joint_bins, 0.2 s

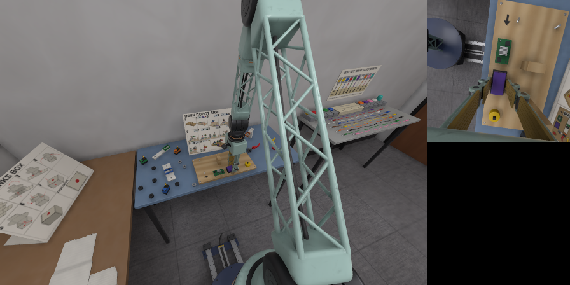R joints 12 45 125 0 10 77, 636 -134 53, 0 0 -100, 100 1 0, 45. Torso joints 149. Base. Camera 60 184 826, 71 -23 -66, -31 -95 0

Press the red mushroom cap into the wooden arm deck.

128 128 128 128 128 128 65 128 128 128 128
